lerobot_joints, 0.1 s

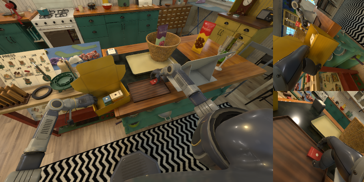R joints 53 53 -64 65 57 -54 -16, 626 -342 48, 6 2 -100, 97 24 6, 53, tips 15 14 124, 24 82 125, 6 82 125, -10 40 64, -21 39 59. L joints 55 40 -70 76 82 -61 -92, 550 170 23, 43 -12 -90, -8 98 -17, 4, tips 11 -37 121, 21 -56 124, 5 -55 126, -12 -55 122, -29 -56 109. Torso joints 638. Base. Head -17 51. Camera 107 -23 638, 60 -18 -78, -29 -96 0
{"right_j1.pos": 53.4, "right_j2.pos": 53.3, "right_j3.pos": -64.3, "right_j4.pos": 64.8, "right_j5.pos": 57.0, "right_j6.pos": -53.8, "right_j7.pos": -15.8, "right_grip.pos": 55, "right_thumb_x.pos": 15.0, "right_thumb_y.pos": 14.4, "right_thumb_z.pos": 124.2, "right_index_x.pos": 23.6, "right_index_y.pos": 82.2, "right_index_z.pos": 125.2, "right_middle_x.pos": 6.3, "right_middle_y.pos": 81.9, "right_middle_z.pos": 124.9, "right_ring_x.pos": -9.9, "right_ring_y.pos": 40.1, "right_ring_z.pos": 64.5, "right_little_x.pos": -21.3, "right_little_y.pos": 38.8, "right_little_z.pos": 58.5, "left_j1.pos": 55.5, "left_j2.pos": 40.4, "left_j3.pos": -70.0, "left_j4.pos": 76.4, "left_j5.pos": 81.5, "left_j6.pos": -60.7, "left_j7.pos": -92.2, "left_grip.pos": 4, "left_thumb_x.pos": 11.1, "left_thumb_y.pos": -36.9, "left_thumb_z.pos": 121.3, "left_index_x.pos": 20.7, "left_index_y.pos": -55.9, "left_index_z.pos": 123.7, "left_middle_x.pos": 4.5, "left_middle_y.pos": -54.8, "left_middle_z.pos": 126.3, "left_ring_x.pos": -12.1, "left_ring_y.pos": -55.1, "left_ring_z.pos": 121.7, "left_little_x.pos": -28.7, "left_little_y.pos": -56.0, "left_little_z.pos": 109.4, "t1.pos": 637.5, "forward.pos": 0.0, "left.pos": 0.0, "turn_left.pos": 0.0, "pan.pos": -16.8, "tilt.pos": 51.3}

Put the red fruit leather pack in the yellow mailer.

{"right_j1.pos": 53.0, "right_j2.pos": 52.0, "right_j3.pos": -65.0, "right_j4.pos": 62.9, "right_j5.pos": 56.9, "right_j6.pos": -51.2, "right_j7.pos": -17.2, "right_grip.pos": 63, "right_thumb_x.pos": 15.0, "right_thumb_y.pos": 9.2, "right_thumb_z.pos": 124.5, "right_index_x.pos": 23.7, "right_index_y.pos": 84.2, "right_index_z.pos": 125.1, "right_middle_x.pos": 6.3, "right_middle_y.pos": 84.4, "right_middle_z.pos": 125.0, "right_ring_x.pos": -9.9, "right_ring_y.pos": 40.2, "right_ring_z.pos": 65.9, "right_little_x.pos": -21.2, "right_little_y.pos": 39.0, "right_little_z.pos": 60.1, "left_j1.pos": 55.6, "left_j2.pos": 40.3, "left_j3.pos": -69.9, "left_j4.pos": 76.4, "left_j5.pos": 81.7, "left_j6.pos": -60.8, "left_j7.pos": -92.5, "left_grip.pos": 0, "left_thumb_x.pos": 11.2, "left_thumb_y.pos": -57.8, "left_thumb_z.pos": 112.4, "left_index_x.pos": 20.4, "left_index_y.pos": -43.7, "left_index_z.pos": 118.4, "left_middle_x.pos": 4.9, "left_middle_y.pos": -47.7, "left_middle_z.pos": 123.2, "left_ring_x.pos": -12.3, "left_ring_y.pos": -52.3, "left_ring_z.pos": 120.5, "left_little_x.pos": -28.1, "left_little_y.pos": -54.0, "left_little_z.pos": 108.8, "t1.pos": 638.0, "forward.pos": 0.0, "left.pos": 0.2, "turn_left.pos": 0.0, "pan.pos": -16.8, "tilt.pos": 51.3}
